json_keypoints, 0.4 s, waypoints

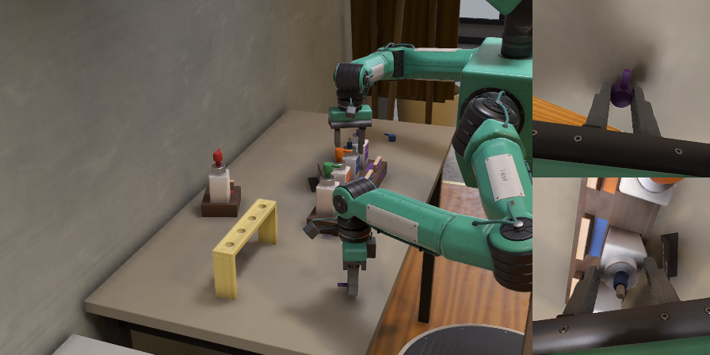R 456 -14 128, 0 -1 -100, 86 50 0, 52. L 277 470 32, 0 0 -100, 36 -93 0, 23. Base. Camera -105 1645 867, 40 -81 -43, -90 -43 -3
{"right": {"points": [455.4, -13.0, 248.3, 424.4, -31.9, 128.3, 486.7, 4.3, 128.2]}, "left": {"points": [277.0, 470.1, 152.1, 284.8, 450.2, 32.1, 269.2, 490.3, 32.2]}, "base": [0.0, 0.0, 0.000]}

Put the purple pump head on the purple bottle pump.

{"right": {"points": [455.5, -13.2, 251.2, 424.5, -31.9, 131.3, 486.9, 4.0, 131.1]}, "left": {"points": [322.6, 421.2, 248.8, 329.1, 413.7, 128.8, 316.4, 429.1, 128.9]}}
